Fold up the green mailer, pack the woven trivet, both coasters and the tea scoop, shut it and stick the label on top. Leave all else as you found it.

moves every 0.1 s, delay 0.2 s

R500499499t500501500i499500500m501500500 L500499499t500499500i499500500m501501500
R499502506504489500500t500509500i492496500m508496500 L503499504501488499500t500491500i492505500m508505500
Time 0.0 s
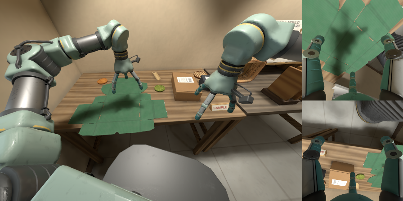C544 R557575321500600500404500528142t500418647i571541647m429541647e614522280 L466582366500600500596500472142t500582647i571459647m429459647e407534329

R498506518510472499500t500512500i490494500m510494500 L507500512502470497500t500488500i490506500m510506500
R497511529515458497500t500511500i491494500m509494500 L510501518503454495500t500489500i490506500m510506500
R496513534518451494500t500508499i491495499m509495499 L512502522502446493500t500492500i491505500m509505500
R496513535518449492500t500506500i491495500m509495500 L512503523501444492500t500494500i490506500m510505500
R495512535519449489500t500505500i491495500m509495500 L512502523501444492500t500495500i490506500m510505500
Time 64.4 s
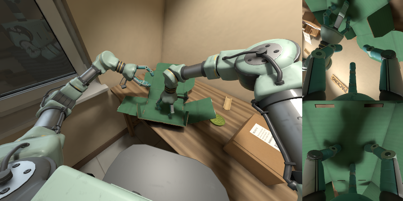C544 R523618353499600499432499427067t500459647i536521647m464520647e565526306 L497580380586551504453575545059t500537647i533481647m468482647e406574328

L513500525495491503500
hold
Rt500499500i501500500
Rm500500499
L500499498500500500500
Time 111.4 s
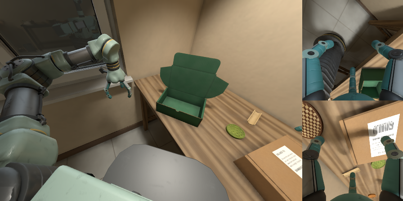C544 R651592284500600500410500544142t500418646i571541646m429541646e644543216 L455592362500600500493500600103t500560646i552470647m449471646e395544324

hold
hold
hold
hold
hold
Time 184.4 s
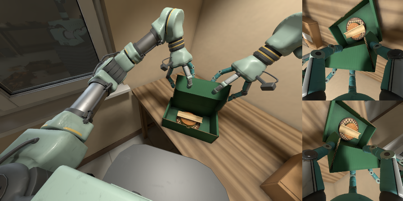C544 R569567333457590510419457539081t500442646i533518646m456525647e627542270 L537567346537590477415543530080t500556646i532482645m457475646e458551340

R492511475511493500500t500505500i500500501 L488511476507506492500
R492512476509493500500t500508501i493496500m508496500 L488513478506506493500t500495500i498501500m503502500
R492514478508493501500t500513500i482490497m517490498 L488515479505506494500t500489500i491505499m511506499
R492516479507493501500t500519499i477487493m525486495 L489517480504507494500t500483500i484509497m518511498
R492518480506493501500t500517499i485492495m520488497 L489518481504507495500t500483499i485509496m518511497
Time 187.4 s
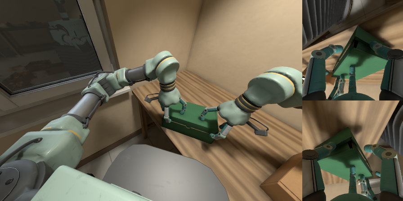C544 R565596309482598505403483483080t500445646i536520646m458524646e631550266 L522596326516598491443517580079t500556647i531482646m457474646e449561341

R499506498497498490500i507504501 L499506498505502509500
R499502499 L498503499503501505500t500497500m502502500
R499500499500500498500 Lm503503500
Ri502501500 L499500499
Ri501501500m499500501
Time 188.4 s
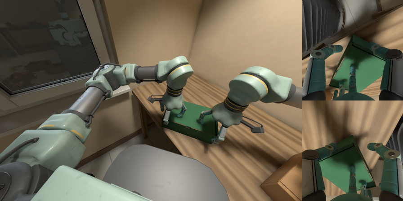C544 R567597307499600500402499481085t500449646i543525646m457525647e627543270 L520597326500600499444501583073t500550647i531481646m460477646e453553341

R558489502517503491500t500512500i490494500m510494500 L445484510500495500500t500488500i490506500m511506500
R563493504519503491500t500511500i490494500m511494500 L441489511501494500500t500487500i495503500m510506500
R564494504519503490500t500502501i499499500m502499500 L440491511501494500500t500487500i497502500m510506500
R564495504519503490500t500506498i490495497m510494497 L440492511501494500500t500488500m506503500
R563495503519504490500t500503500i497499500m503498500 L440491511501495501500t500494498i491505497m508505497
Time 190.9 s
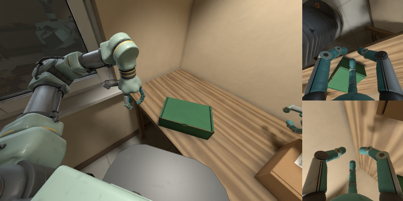C544 R649586315537562570409539513040t500472647i524514647m476514647e641552202 L477586335500600500433500574029t500522647i520489647m480489647e411547335

B491523427
B491524423
B491524422
B491524422
B491523425
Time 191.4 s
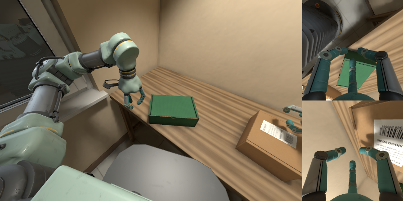C544 R649585316537562570409539513040t500472647i524514647m476514647e641552201 L478586335500600500433500574029t500522647i520489647m480489647e412547336

B491521429
B492519436
B493517444
B494515454
B495511464
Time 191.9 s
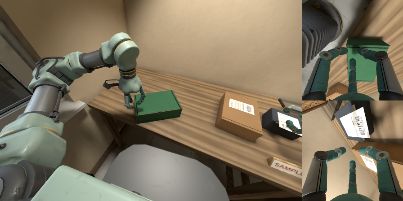C544 R649585316537562570409539513040t500472647i524514647m476514647e641552203 L478586335500600500433500574029t500522647i520489647m480489647e412547335

B497507476
B499503488
hold
hold
hold
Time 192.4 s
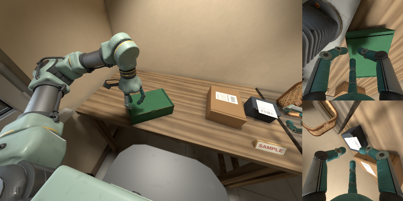C544 R649585316537562570409540513040t500472647i524514647m476514647e643552206 L478586335500600500433500574029t500522647i520489647m480489647e411547333

hold
R491508505500490500500
R485519512500481500500
R487526516500480500500
R493526517501485500500
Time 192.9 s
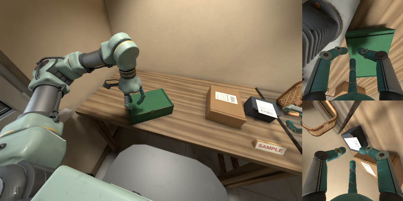C544 R648587317532562572408539507040t500472647i524514647m476514647e643553205 L478586335500600500433500574029t500522647i520489647m480489647e411547333

R500523517501492500500
R504521515
R503514509
hold
hold
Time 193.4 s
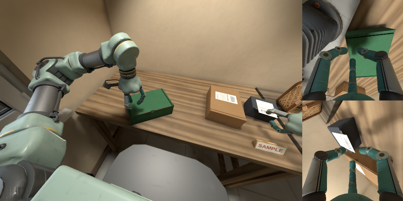C544 R646598324519562576408539492040t500472647i524514647m476514647e643555210 L478586335500600500433500574029t500522647i520489647m480489647e410547333

R499498500
hold
hold
hold
R499498499
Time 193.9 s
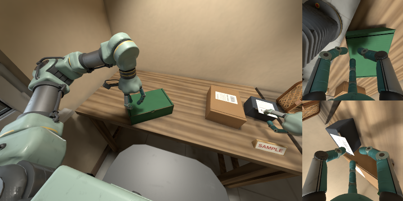C544 R646600325520561576408539492040t500472647i524514647m476514647e643555210 L478586335500600500433500574029t500522647i520489647m480489647e410547333

hold
R499497499
R499497499
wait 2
R504499507
R508500514
R511502521
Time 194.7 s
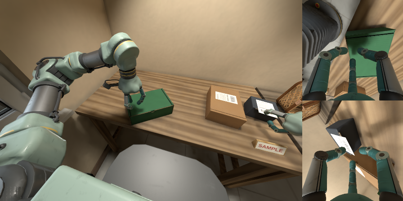C544 R647599325520561576408539492040t500472647i524514647m476514647e643555210 L478586335500600500433500574029t500522647i520489647m480489647e410547333

R511502521
R508501515
hold
hold
Rt500504500i497498500m504498500
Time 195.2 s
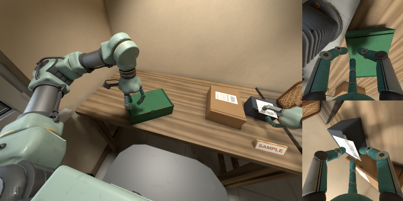C544 R651601333519562576408539492040t500472647i524514647m476514647e643556217 L478586335500600500433500574029t500522647i520489647m480489647e410547333

Rt500505500i496497500
Rt500505500m504498500
Rt500505500i496498500m504497500
Rt500505500i496498500m504497500
Rt500505500i496498500m504497500
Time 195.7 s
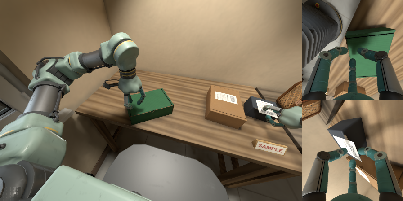C544 R651600333520561576408539492030t500478647i520511647m480512647e644556217 L478586335500600500433500574029t500522647i520489647m480489647e410547333

Rt500505500i496498500m505498500
Rt500505500i496498500m505498500
Rt500505500i496497500m505498500
Rt500505500i496497500m505497500
Rt500505500i495497500m505497500
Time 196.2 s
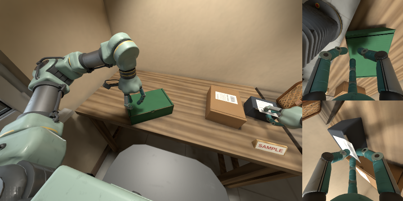C544 R651600333520561576408539492016t500485647i515508647m486508647e644556217 L478586335500600500433500574029t500522647i520489647m480489647e410547333

Rt500505500i495498500m505497500
Rt500505500i495498500m505497500
Rt500505500i495497500m505497500
Ri498499499m504498499
Rt500503498i493496496m507497496
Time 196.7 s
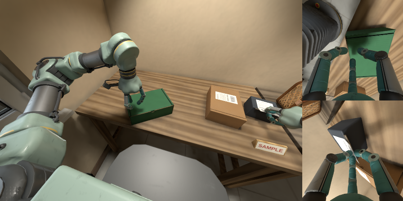C544 R651600333520561576408539492003t500493647i510506648m491504648e644556217 L478586335500600500433500574029t500522647i520489647m480489647e410547333

Rt500507495i488493492m512494492
Rt500510493i485491490m515493489
Ri486492491m515494491
Rt500510495m515493491
R499498499 L496499500500499500500
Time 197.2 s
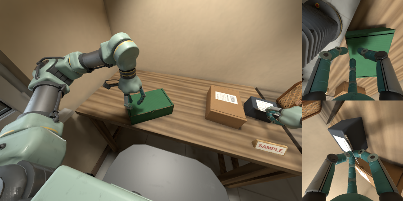C544 R651600333520561577408539492000t500494646i508505646m492502646e644556217 L478586335500600500433500574029t500522647i520489647m480489647e410547333

R499490499 L480499504500495500500
R500481501 L462499509500491500500
R501470502i487492492 L447498513500487500500
R501463504 L442498514500486500500
R502459505m514493491 L442498514500486500500
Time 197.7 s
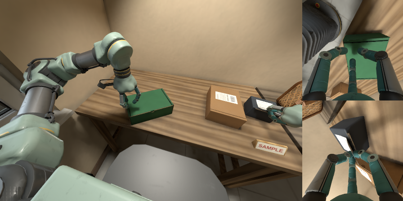C544 R651596333520561576408539492000t500494646i507505646m493503646e643555217 L468586338500600500426500568029t500522647i520489647m480489647e401547328

R503459507t500506497i492494495m510495494 L443499514500486500500
R504459508 L444499515500486500500
R500460507499499500500e499487514 L446499514500486500500
R482470506497493499500e499487513 L462499509500490500500
R461481505494487499500e499489515 L480499504
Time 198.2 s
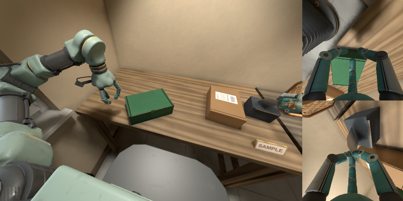C544 R653579336519562576408539492000t500494646i507504646m493503646e644552221 L443586345501600500414501550029t500522647i520489647m480489647e383547314

R446491504493482499500e499493516
R441494505493480500500e498493520
R440494505494479500500e498492519
R440494504494479500500
R440494504495478501500
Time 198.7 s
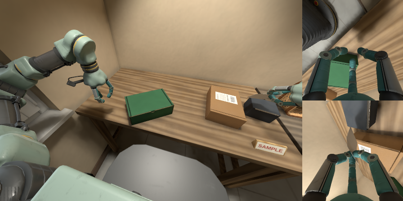C544 R632574339502568573414538466000t500494646i507504646m493503646e643547228 L439586346501600500411501546029t500522647i520489647m480489647e381547311

R439494504496478501500
R440495504498478502500
R440495504499478502500
R440495504500478502500
R440495504501478502500
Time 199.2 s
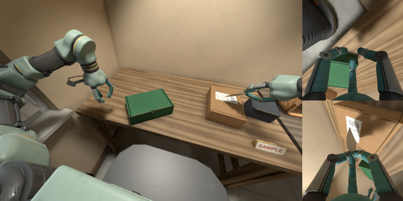C544 R605572341478572566429535438000t500494646i507504646m493503646e642546237 L439586346501600500411501546029t500522647i520489647m480489647e381547311

R441495504503479503500
R441495504504479503500e492500527
R440495504504479504500
R440494504505479504500
R440495504506479505500
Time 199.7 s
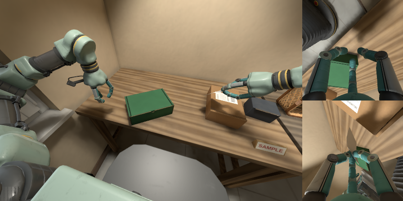C544 R579571343456569557451535420000t500494646i507504646m493503646e639545249 L439586346501600500411501547029t500522647i520489647m480489647e381547311

R444496504507481505500
R461497502506487504500
R480497501503493502500
hold
hold
